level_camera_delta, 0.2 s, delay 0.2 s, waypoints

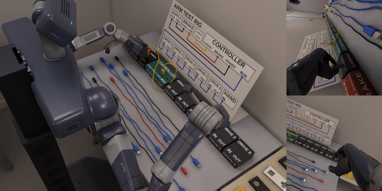R 215 805 604, -18 94 28, 84 0 54, 15, tips 15 26 125, 15 68 126, 6 44 74, -10 40 66, -22 39 59. L 21 1042 1233, 65 67 36, -54 8 84, 4, tips 15 -33 124, 16 -59 125, 7 -45 62, -10 -43 56, -22 -42 51. Base. Camera 1117, 0 74 67, 100 0 0

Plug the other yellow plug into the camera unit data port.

R500499500500500500501t500499499i500500500m500500500r500501499l500500500 L500508500500500500496t504471487i506530486m500500500r500501500l501500500 B500500500
